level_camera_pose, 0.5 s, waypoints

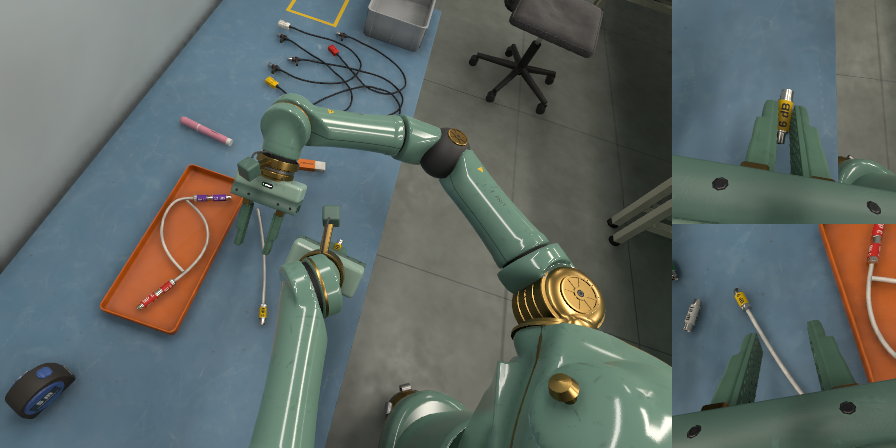R -39 628 314, -21 70 -68, -95 2 31, 40. L 102 626 307, 27 73 63, 92 -1 -39, 12. Camera 706, 14 86 50, 99 -16 0
R490657329479570432405502531040 L526656327527573563592499461012

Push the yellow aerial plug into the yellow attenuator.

R496661317504568426400501495040 L495643300522575562596495472000
